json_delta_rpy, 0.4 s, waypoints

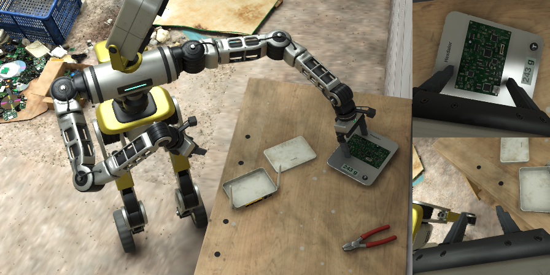R 313 132 127, -22 57 -79, 94 35 0, 60. L 438 668 33, 34 22 -91, 54 -84 0, 110. Camera 1466 -153 1617, -61 17 -77, 33 94 -6

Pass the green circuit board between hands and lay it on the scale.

{"right": {"position": {"x": 0.0, "y": 0.2, "z": -0.1}}, "left": {"position": {"x": -0.9, "y": 0.9, "z": 7.5}, "rotation": {"roll": 0.0, "pitch": 0.3, "yaw": -0.1}}}
